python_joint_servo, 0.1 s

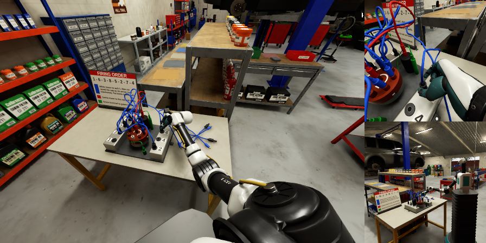R joints 32 10 73 29 -56 30, 660 -230 135, 24 60 -76, 93 -38 0, 19, tips 15 23 124, 15 71 125, 6 43 74, -10 40 66, -22 39 60. Torso joints 435. Base. Head -30 42. Camera 66 -46 725, 64 -37 -67, -50 -87 0
arm.servo_j([0.558, 0.170, 1.274, 0.501, -0.981, 0.515])
arm.gripper.move(0.019)
arm.move_thumb(0.015, 0.023, 0.124)
arm.move_index(0.015, 0.071, 0.125)
arm.move_middle(0.006, 0.043, 0.074)
arm.move_ring(-0.010, 0.040, 0.066)
arm.move_little(-0.022, 0.039, 0.060)
torso.move(0.435)
base.move(0.000, 0.000, 0.000)
head.move(-0.523, 0.735)

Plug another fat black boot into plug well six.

arm.servo_j([0.558, 0.170, 1.273, 0.503, -0.980, 0.513])
arm.gripper.move(0.012)
arm.move_thumb(0.015, 0.028, 0.124)
arm.move_index(0.015, 0.066, 0.125)
arm.move_middle(0.006, 0.043, 0.073)
arm.move_ring(-0.010, 0.040, 0.065)
arm.move_little(-0.021, 0.039, 0.060)
